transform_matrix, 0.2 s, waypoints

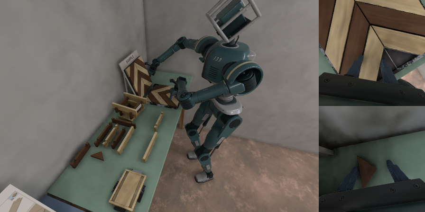R 455 -613 22, 44 -22 -87, -45 -89 0, 76. L 280 -214 35, 17 -31 -94, -96 -28 -9, 47. Base. Camera 591 816 837, -14 -76 -64, -98 19 -2
right matrix: 0.778 -0.449 0.438 0.455 -0.394 -0.893 -0.216 -0.613 0.489 -0.005 -0.873 0.022; gripper: 0.076
left matrix: 0.232 -0.958 0.172 0.280 -0.911 -0.275 -0.307 -0.214 0.342 -0.085 -0.936 0.035; gripper: 0.047
base: 0.000 0.000 0.000

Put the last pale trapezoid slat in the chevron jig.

right matrix: 0.778 -0.450 0.438 0.455 -0.394 -0.893 -0.216 -0.613 0.489 -0.005 -0.872 0.021
left matrix: 0.234 -0.958 0.164 0.281 -0.910 -0.276 -0.309 -0.214 0.342 -0.076 -0.937 0.033; gripper: 0.037
